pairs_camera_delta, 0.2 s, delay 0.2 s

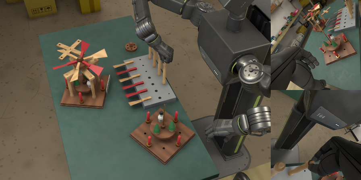R 139 -132 1497, 2 66 76, 95 23 -22, 0, tips 13 29 104, 13 47 105, 6 36 62, -8 33 55, -18 33 49. L 291 163 1136, 1 65 76, 90 32 -29, 36, tips 12 -15 104, 18 -63 105, 3 -64 105, -10 -64 102, -23 -66 92. Base. Camera 1233, -1 -66 -75

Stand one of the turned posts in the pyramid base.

R: position x=+14 y=-19 z=-69 rotation rx=+0.1 ry=+1.9 rz=+2.2 thumb thumb_x=+1 thumb_y=+7 thumb_z=-2 index index_x=+1 index_y=-7 index_z=-2 middle middle_x=+0 middle_y=+0 middle_z=-4 ring ring_x=+0 ring_y=+0 ring_z=-4 little little_x=+1 little_y=+0 little_z=-3 | L: position x=+0 y=+0 z=+0 grip=+1 thumb thumb_x=+0 thumb_y=+0 thumb_z=+0 index index_x=+0 index_y=+0 index_z=+0 middle middle_x=+0 middle_y=+0 middle_z=+0 ring ring_x=+0 ring_y=-1 ring_z=+0 | base forward=+0 left=+0 turn_left=+0.0
